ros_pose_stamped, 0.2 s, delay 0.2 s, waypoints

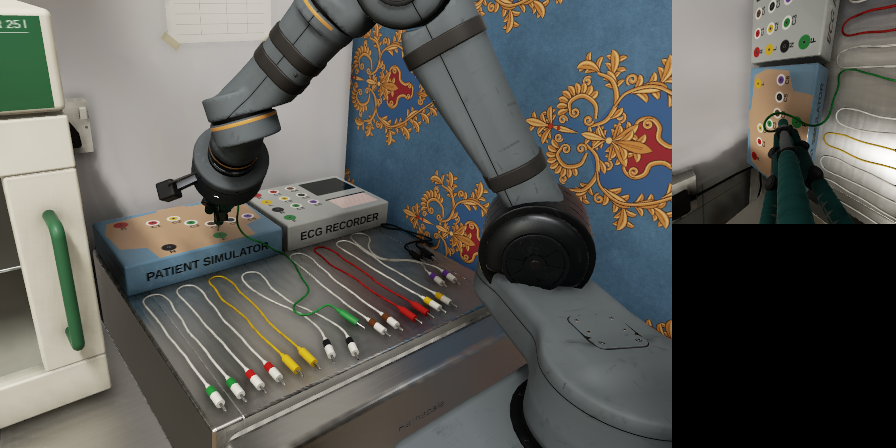R 686 59 107, 69 -19 -70, -57 -74 -36, 13. Camera -55 392 451, 72 -56 -41, -60 -80 5
pose: {position: {x: 0.6863, y: 0.0591, z: 0.1069}, orientation: {x: -0.849, y: 0.357, z: -0.385, w: 0.050}}
gripper: {position: 0.0125}

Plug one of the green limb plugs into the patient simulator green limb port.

pose: {position: {x: 0.6873, y: 0.0549, z: 0.0894}, orientation: {x: -0.843, y: 0.355, z: -0.401, w: 0.051}}
gripper: {position: 0.0000}
